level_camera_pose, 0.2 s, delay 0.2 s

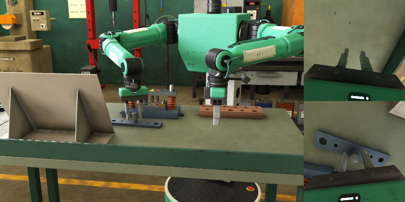R -80 437 1335, 1 100 -1, -96 0 -26, 40. L 215 380 1105, 0 100 0, -18 0 -98, 32. Base. Camera 474, 0 27 96, 100 2 0
R480609584501600499404500474040 L554595526500600500482500402032 B500500500

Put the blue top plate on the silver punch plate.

R480609584501600499404500474000
